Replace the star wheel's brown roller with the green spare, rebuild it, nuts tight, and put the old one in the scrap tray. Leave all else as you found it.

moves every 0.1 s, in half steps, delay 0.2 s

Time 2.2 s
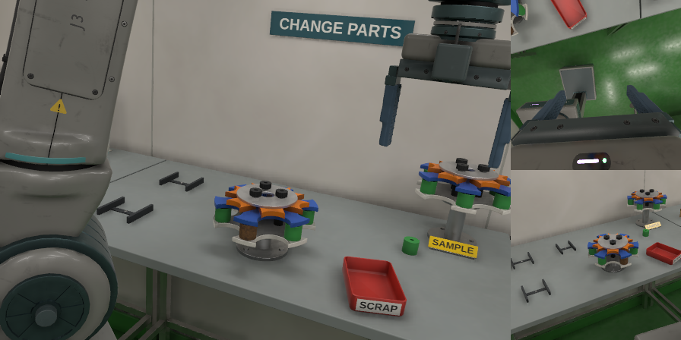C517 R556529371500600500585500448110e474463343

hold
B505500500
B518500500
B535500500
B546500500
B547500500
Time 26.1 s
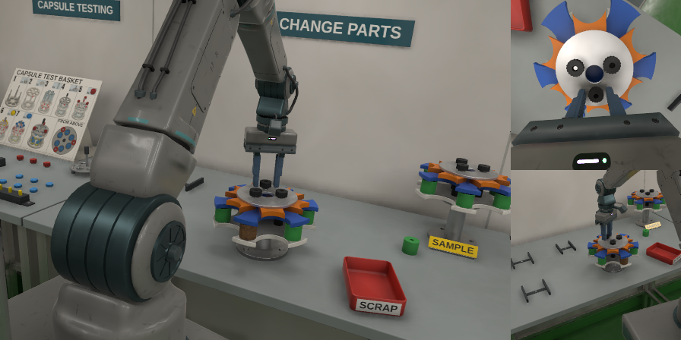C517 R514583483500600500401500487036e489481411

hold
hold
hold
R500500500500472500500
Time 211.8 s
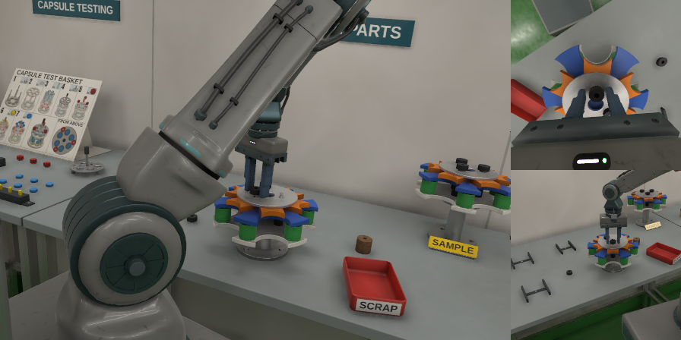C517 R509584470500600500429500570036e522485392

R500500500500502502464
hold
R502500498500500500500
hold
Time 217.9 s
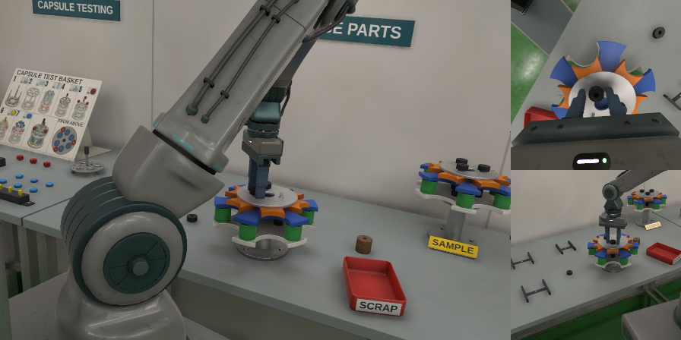C517 R509584469500600500446500584036e521485392

hold
hold
R500500500500502500464
hold
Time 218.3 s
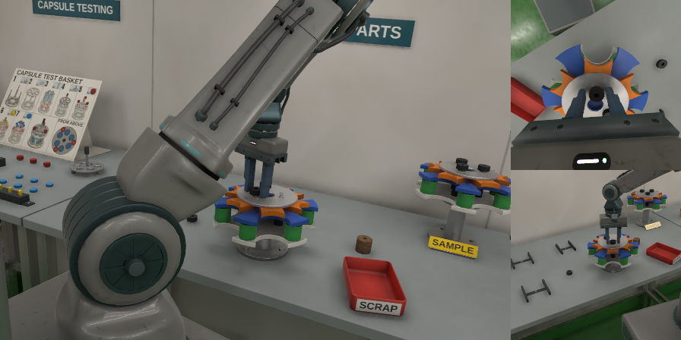C517 R509584470500600500429500570036e522486392

hold
hold
R502500498500508500500
R500500498500550500500
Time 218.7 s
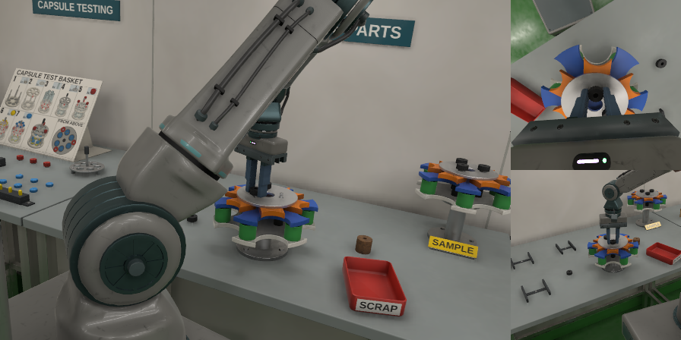C517 R508584470500600500429500571025e522486392

R500502498498594500500
R500502498498618502500
R500502498498624502500
R500502498498622502500e462482510
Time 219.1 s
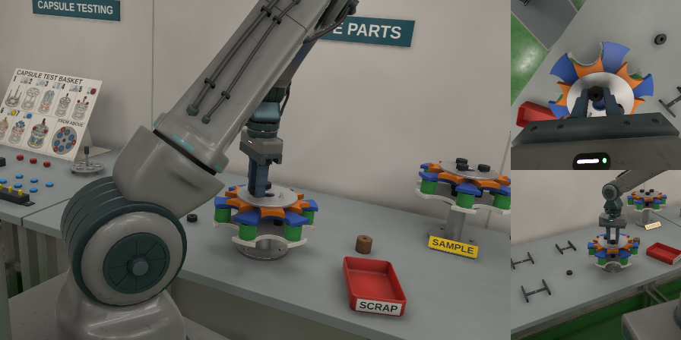C517 R508584470500600500478500598025e516482393

R500504498498622502500
R500504498498622502500
R500504498498622502500
R500504500498622502500
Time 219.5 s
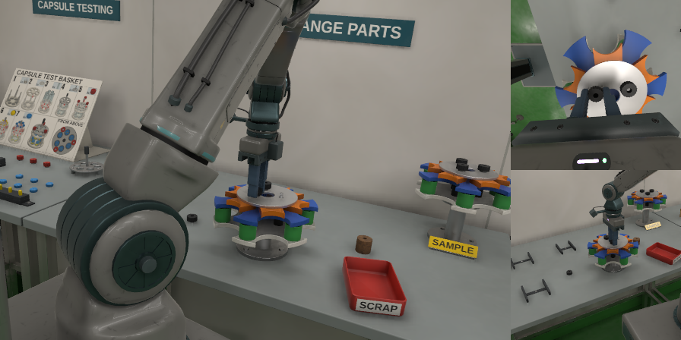C517 R508584470500600501563499578025e507478395

R502504500496624502500
R502504500498624502500e474496512
R502506500498622502500
R502506500498622502500
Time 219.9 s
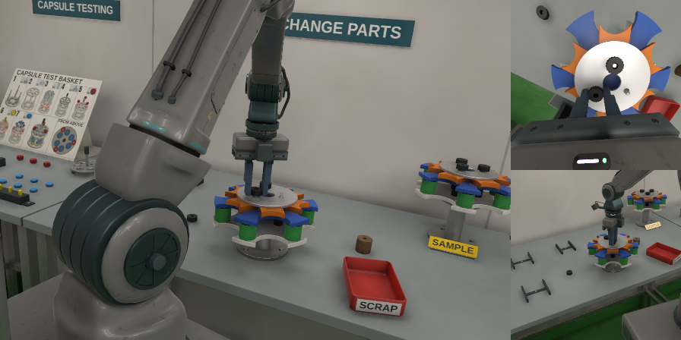C517 R508584470500600500600500499025e499476397

R502506500498622502500
R502506500498622502500
R502506498498622502500
R504506498498624500500
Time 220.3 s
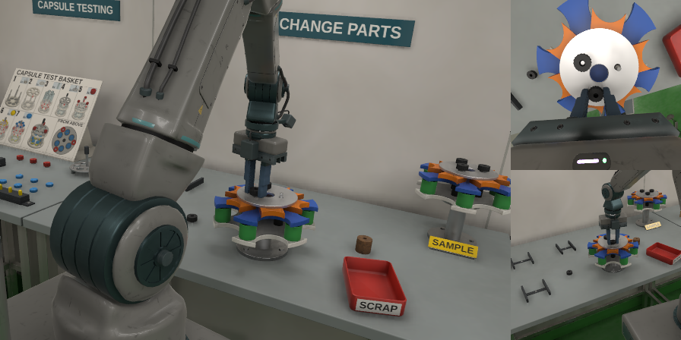C517 R508584470500600500562500422025e493475399

R504506498498624500500
R504508498498622500500
R504508498498622500500e482502510
R504508496498622500500
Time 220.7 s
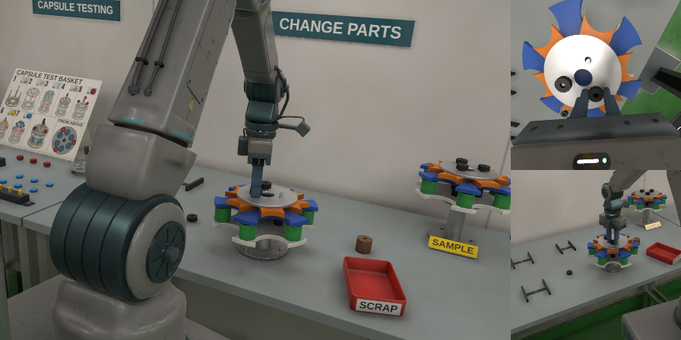C517 R508583470500600500478500402025e487474402

R504508496498622500500
R504508496498624500500
R504508496498616500500
R504508496498574500500
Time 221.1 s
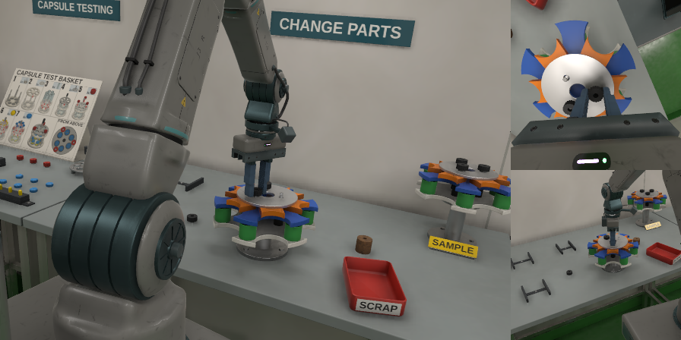C517 R508583470500600501410501456025e482474403

R504508496498528500510
hold
R502506496
hold
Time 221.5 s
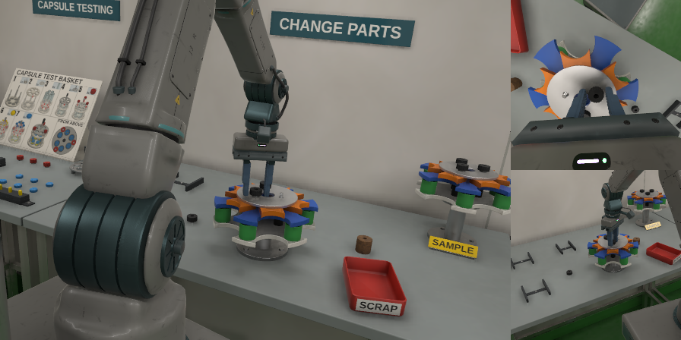C517 R509584470500600500401500488035e480475404

R498500500500490500500
R498500502500450500500
R500500502500404500500
R500498500500382500500
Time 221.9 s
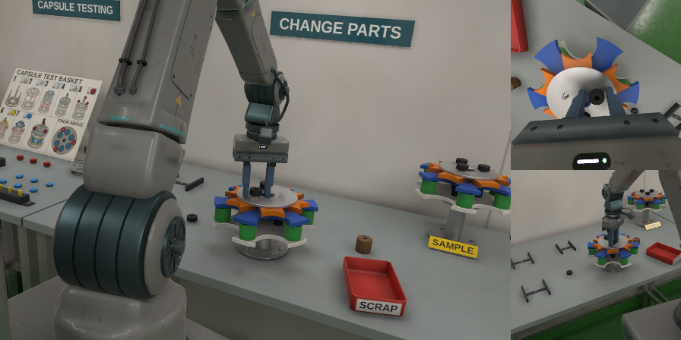C517 R508585470500600500404500474035e481475404

R500498500500378502500
R500500500500378502500
R502500500502378500500
R500500498502378500500
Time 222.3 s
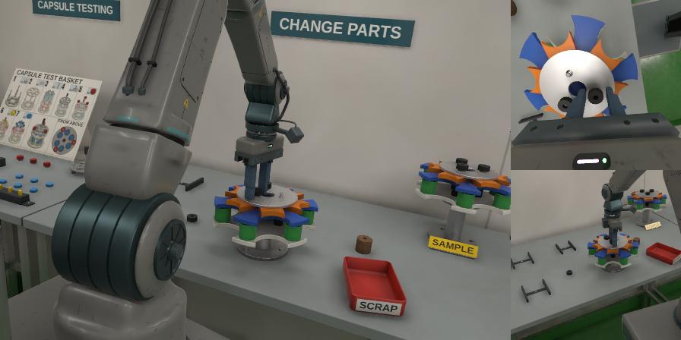C517 R508584470500600500458500409035e486475402

R500498500500378500500e534502488
R500500500500378500500
R502500500500378500500
R500500500500378500500
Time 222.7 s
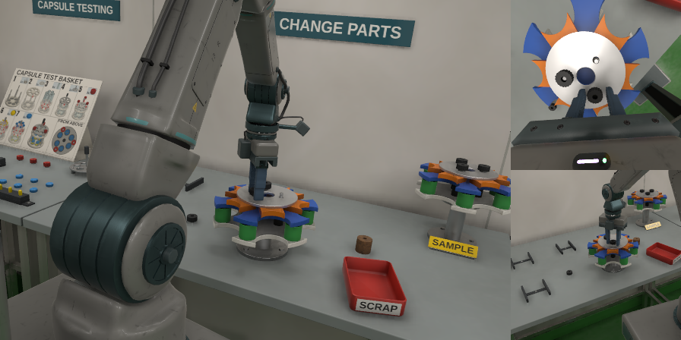C517 R509584470500600500545500411035e493475400

R498498500500378500500
R500500500502378500500
R500500500502378500500
R500500500500378500500
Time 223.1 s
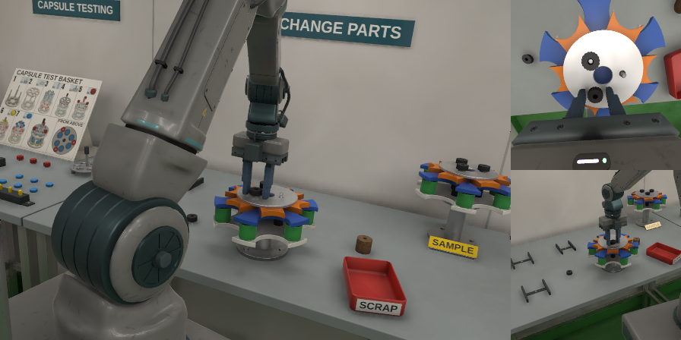C517 R508584470500600500598500479035e498476398

R500498500500378500500
R500498500502378500500
R500498500502378500500e542512488
R500500500502378498500
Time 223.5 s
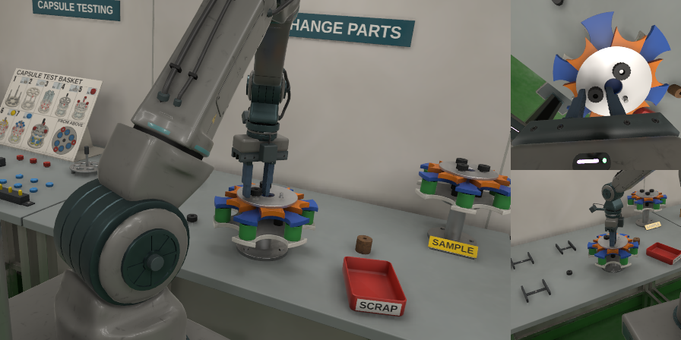C517 R509584470500600500577500563035e505478396

R502500502502378498500
R500500500500378498500
R500498500500378500500
R500500500502378500500
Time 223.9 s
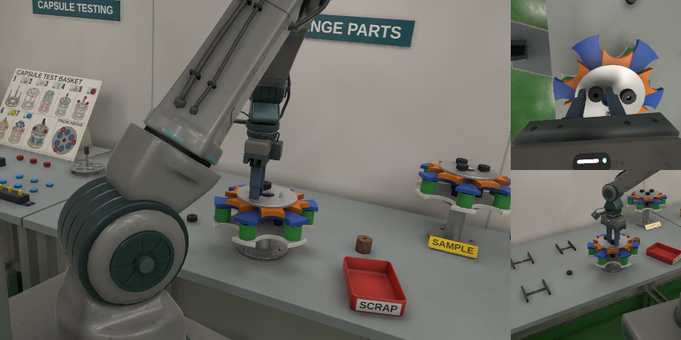C517 R509584470500600500499500600035e514481394

R500500500502386500500
R500498500500426498500
hold
R500500500500496500500
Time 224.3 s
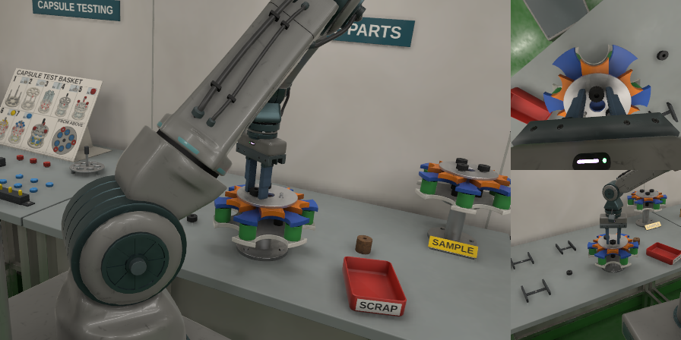C517 R509584470500600500430500572035e521485392

hold
hold
R500500498500502500464
hold
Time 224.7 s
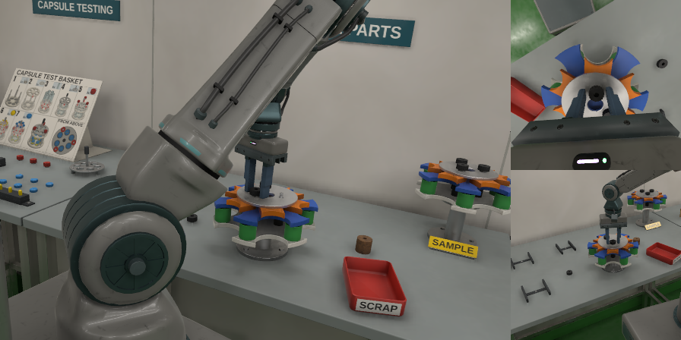C517 R509584470500600500429500570035e522485392

R500500500
R502500498500500500500e508506498
R500500498500508500500e504504498
R500502498500550500500
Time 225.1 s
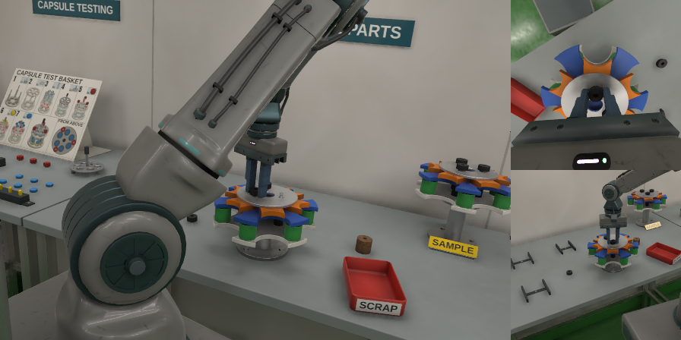C517 R508584470500600500429500571025e522486392

R500502498498594502500
R500502498498618502500
R500502498498624502500
R500504498498624502500
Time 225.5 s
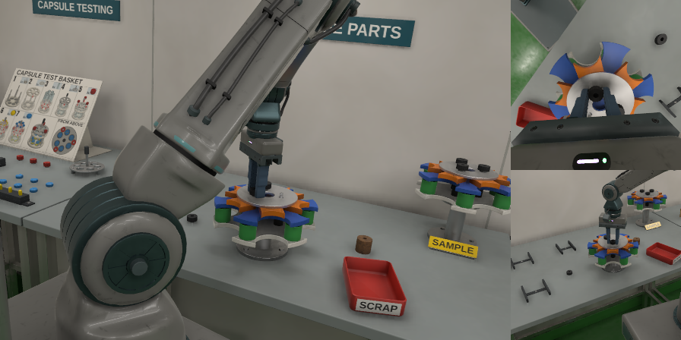C517 R508584470500600500478500598025e516482393

R500504498498622500500
R500504498498622500500
R500504498498622502500
R500504500498622502500e472492512
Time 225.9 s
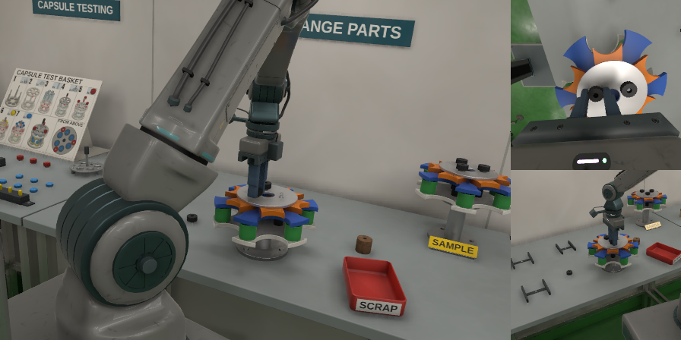C517 R508584470500600501563499578025e507478395

R502506500498624502500
R502506500498624502500
R502506500498622502500
R502506500498622502500
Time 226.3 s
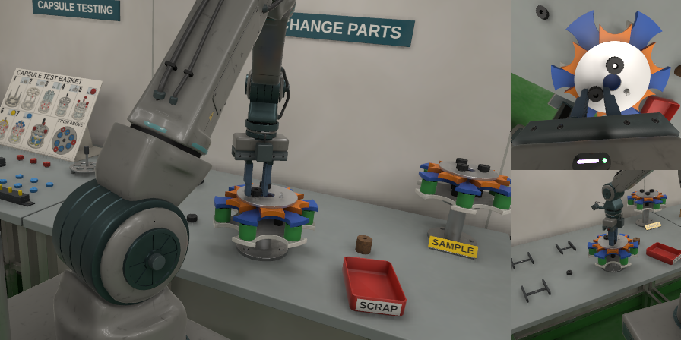C517 R508584470501600501600499499025e500476397

R502506500498624502500
R502506500498624502500
R502508498498622502500
R504508498500622502500
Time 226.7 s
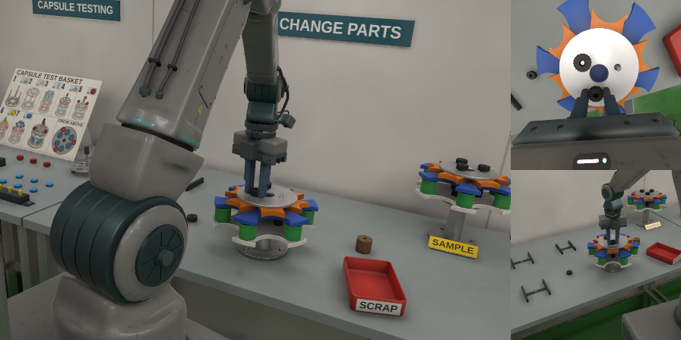C517 R508584470501600500562500422025e493475400

R504508498500624502500e482500510
R504508498498624500500e482502510
R504508498498622500500
R504508496498622500500
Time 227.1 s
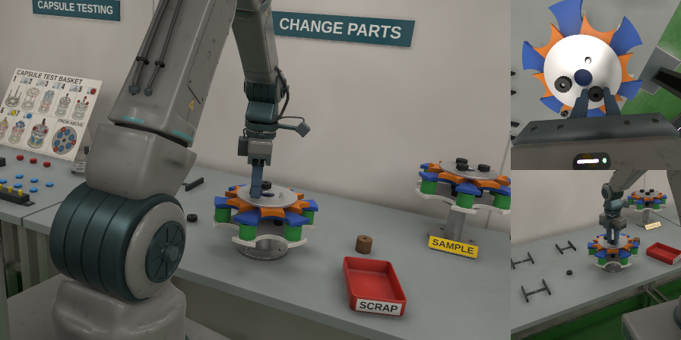C517 R508584470500600500478500403025e488474401

R504508496498624500500
R504508496498624500500
R504510496498614500500
R504508496498574500500
